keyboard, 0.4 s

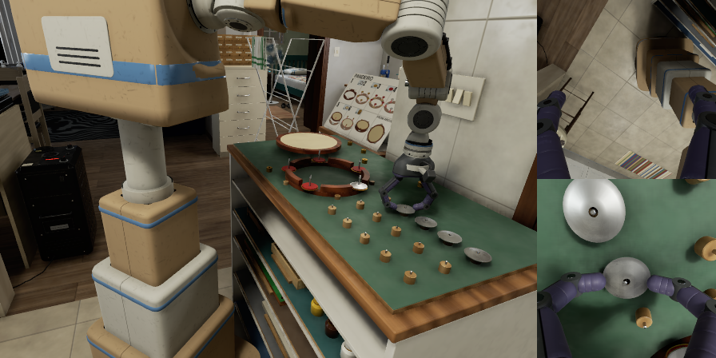R 351 385 716, 1 100 0, -100 1 2, 39, tips 0 -28 130, 0 27 131. L -464 46 1189, 0 100 0, 88 0 -47, 126, tips 0 75 146, 0 -74 147. Base. Camera 1290, 1 40 92, 100 -3 0

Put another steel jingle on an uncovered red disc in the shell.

R> d1 r10 x17 index 0 -3 -1
